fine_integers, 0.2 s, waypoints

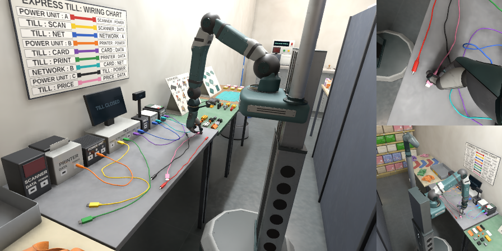R 380 -111 825, -32 -51 -80, 43 68 -60, 0, tips 50 53 112, 21 49 121, 5 37 70. Base. Camera 107 1126 1343, 24 -90 -36, -96 -28 5
37965,-11057,82478,-7847,-27110,9072,0,5027,5291,11204,2054,4867,12092,547,3663,7037,0,0,0

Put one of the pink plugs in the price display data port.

36397,-10141,82672,-6467,-27558,9176,0,4710,5360,11265,2067,4890,12101,524,3666,7027,5,0,-2
